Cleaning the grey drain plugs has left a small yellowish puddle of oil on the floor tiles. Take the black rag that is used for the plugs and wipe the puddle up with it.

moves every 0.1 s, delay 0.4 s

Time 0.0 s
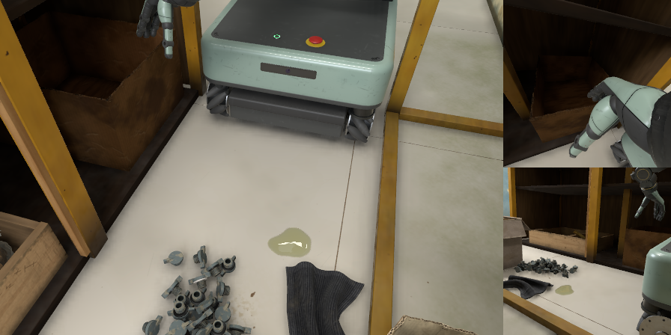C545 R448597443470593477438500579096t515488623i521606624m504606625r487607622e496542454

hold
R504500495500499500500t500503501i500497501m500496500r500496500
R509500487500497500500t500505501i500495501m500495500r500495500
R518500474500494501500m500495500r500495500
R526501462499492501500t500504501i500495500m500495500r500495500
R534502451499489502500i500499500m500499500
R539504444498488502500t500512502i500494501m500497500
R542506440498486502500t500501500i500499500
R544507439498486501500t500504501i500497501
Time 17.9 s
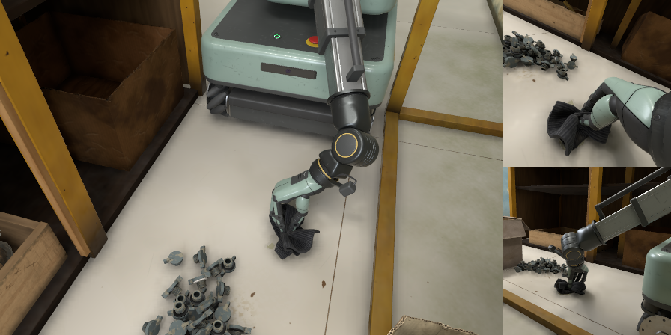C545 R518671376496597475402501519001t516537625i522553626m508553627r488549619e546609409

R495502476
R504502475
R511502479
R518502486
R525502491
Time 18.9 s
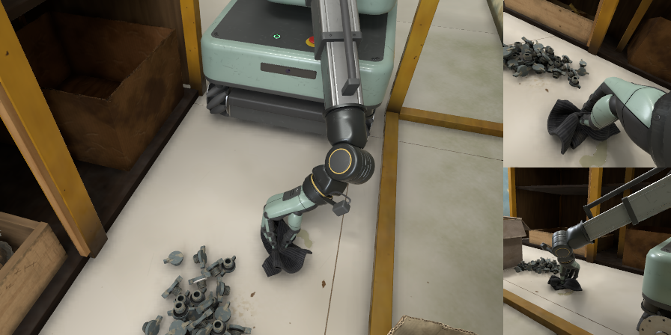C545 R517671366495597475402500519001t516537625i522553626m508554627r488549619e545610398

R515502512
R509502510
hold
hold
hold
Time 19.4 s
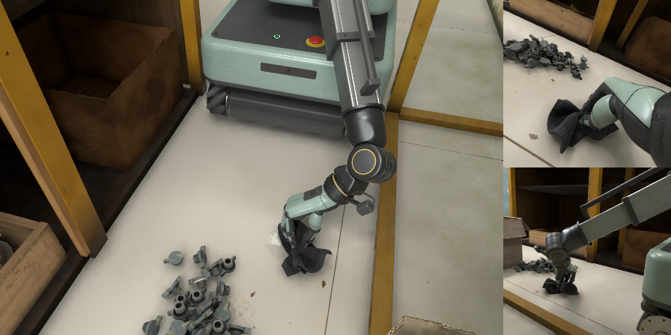C545 R527671367495597475402500519001t516537625i522553626m508554627r488549619e554610400

R501502502
R500502508
R499501514
R494501519
R489502520
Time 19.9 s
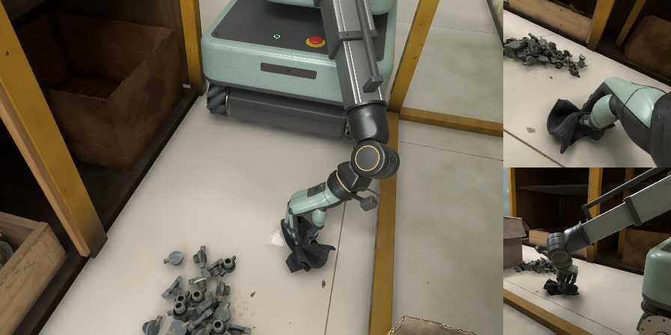C545 R528671369495597475402500519001t516537625i522553626m508554627r488549619e555610401

R483502517
R478501513
R475501507
R475502501
R475502497
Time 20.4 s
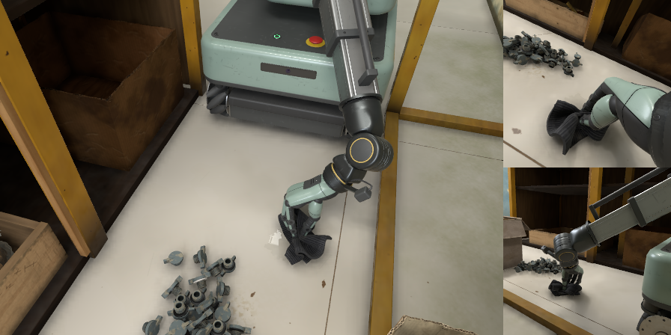C545 R526671374495597475402500519001t516537625i522553626m508553627r488549619e554609406

R477501494
R479501491
R483502488
R490502483
R498502478
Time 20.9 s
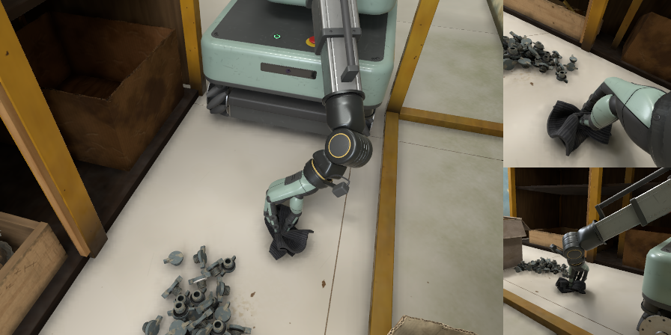C545 R516671376496597475402501519001t516537625i522553626m508553627r488549619e546609408

R505502477
R510502479
R518502485
R524502490
R528502493
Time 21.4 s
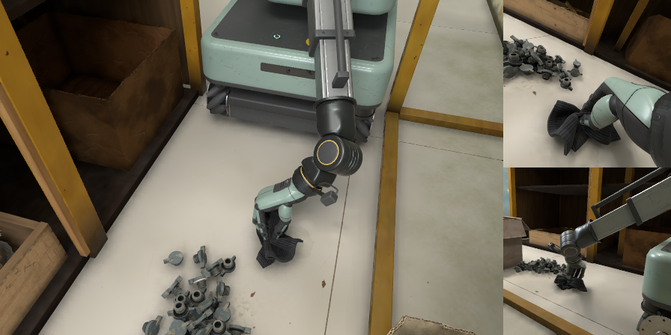C545 R511671369495597475402500519001t515537625i522553626m508554627r488549619e541610402

R529502495
R530502498
R529501502
R525501509
R519502515
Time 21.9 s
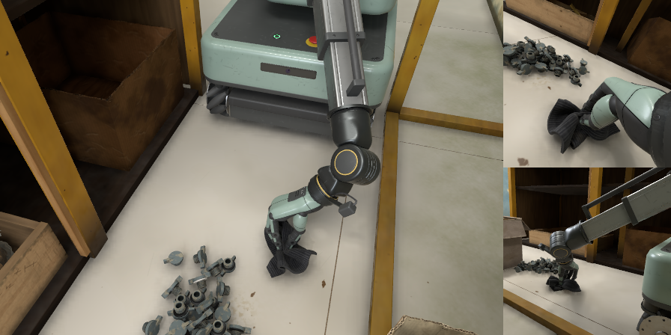C545 R519671365495597475402500519001t516537625i522553626m508554627r488549619e547610398

R510502520
R502502522
R493501523
R486502522
R479502518
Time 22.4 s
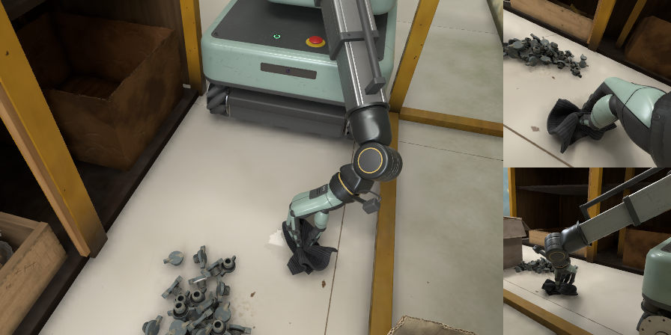C545 R529671369495597475402500519001t516537625i522553626m508554627r488549619e556610401

R474501512
R471501506
R472502500
R474502496
R477502493
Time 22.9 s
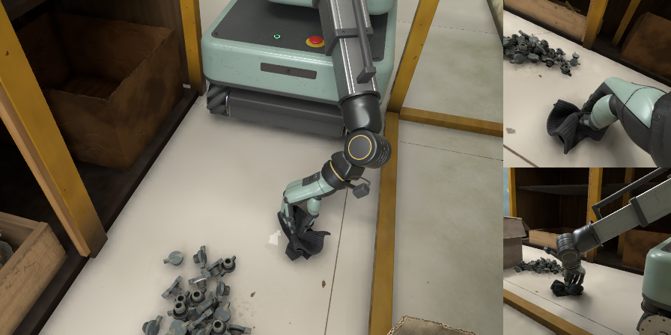C545 R524671377496597475402501519001t516537625i522553626m508553627r488549619e551609409

R479501490
R483502487
R490502482
R498502478
R506502478
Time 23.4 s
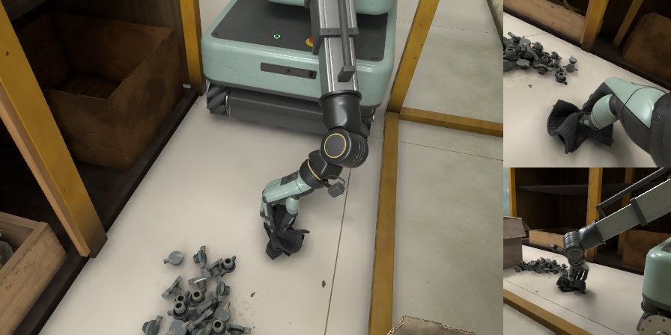C545 R513671375496597475402501519001t516537625i522553626m508553627r488549619e543609408

R512502481
R519502487
R524502492
R526502496
R525502498
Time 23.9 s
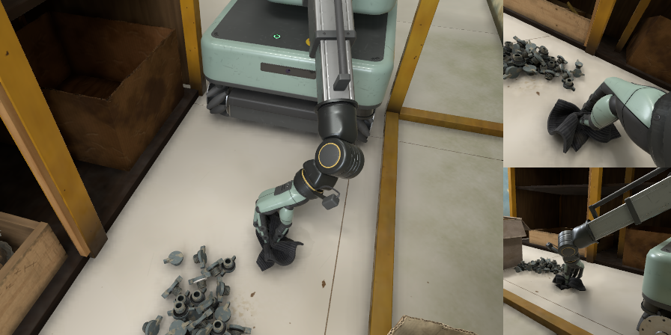C545 R512671368495597475402500519001t516537625i522553626m508554627r488549619e542610400

R524502500
R522502503
R518502508
R512502511
R507502510
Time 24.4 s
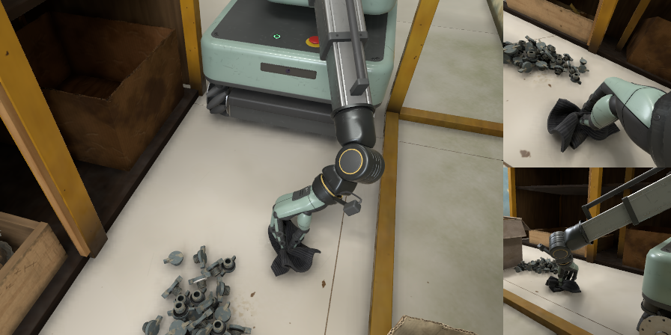C545 R522671366495597475402500519001t516537625i522553626m508554627r488549619e550610398

hold
hold
R501502501
hold
R500498500500500500500
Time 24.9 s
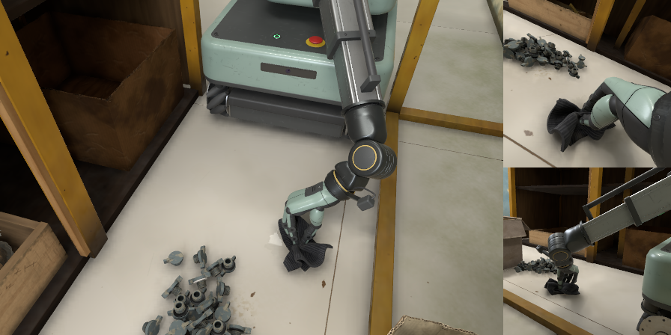C545 R527671369495597475402500519001t516537625i522553626m508554627r488549619e554610401

R500492499
R501484497
R503473489499499500500
R505464478497497501500
R507464465494494503500
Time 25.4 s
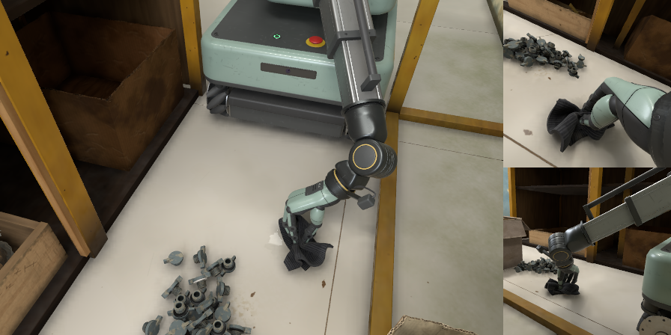C545 R527670369495597475402500519001t516537625i522553626m508553627r488549619e554609402

R509470454491492504500
R510481446490491505500
R511491442489491505500
R511503442489490504500
R510514444489490504500
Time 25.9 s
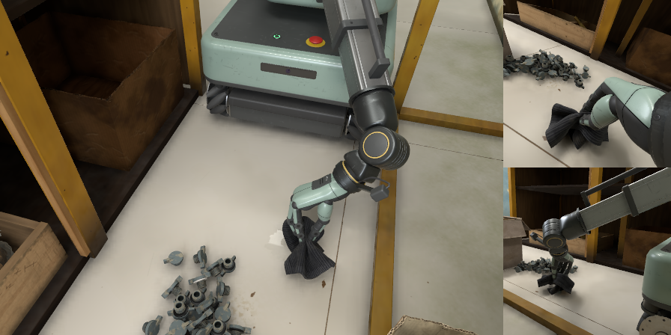C545 R529657359494595469401498514001t516537625i522553626m508553627r488549619e556600396

R508525452491492503500
R507532462493494503500
R504532476
R502527488
R501517496
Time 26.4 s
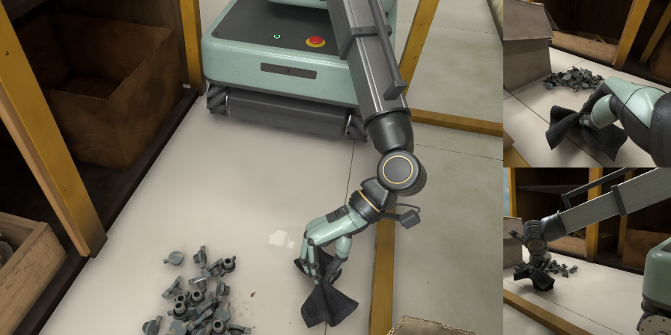C545 R533658334493589454400493501001t516537625i522553626m508553627r488549619e560606382

R500508499
hold
hold
hold
hold
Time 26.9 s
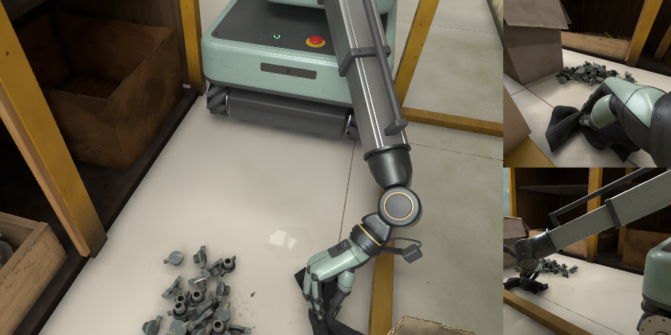C545 R534669327493587451400491498001t516537625i522553626m508553627r488549619e562617378

Rt503534483i497481491m497489494r500505503
Rt500504499i499509501m497510501r499524507
Rt499464502i500538502m499543502r498547505
Rt499450498i499546499m499548499r500549501
Rt500448495i498539497m499539497r501535497
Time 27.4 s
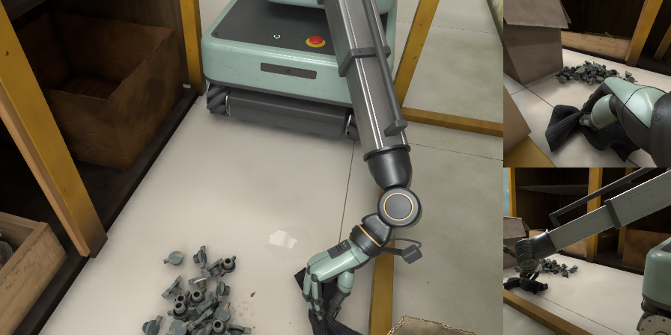C545 R534669328493587451400491498001t516537625i522553626m507553627r488549619e561617378

Rt500475495i498521495m499519496r501517496
Rt500493498i499511497r500507498
hold
hold
hold
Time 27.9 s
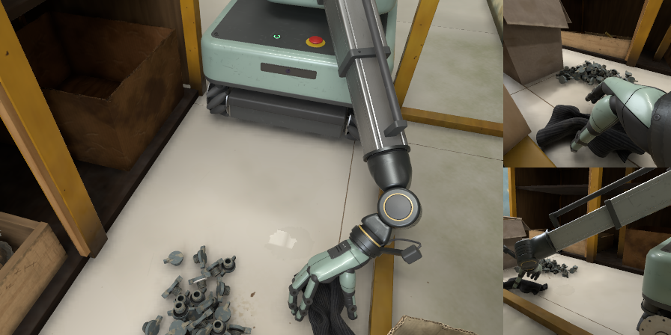C545 R534669327493587451400491498095t516490623i521598627m504602626r488603623e561617378

R500497501
R500492502
R501483504
R501474506
R501465509
